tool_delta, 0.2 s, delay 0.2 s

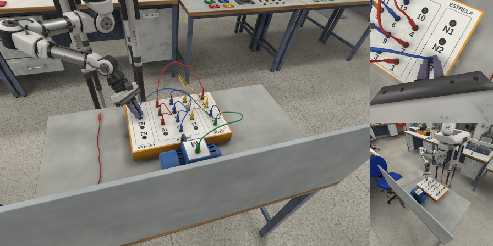R -162 665 643, 47 82 -31, -54 -1 -84, 11. Base. Camera 746, 4 74 67, 100 -5 0

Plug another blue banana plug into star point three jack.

R500500500500499500519 B500500500
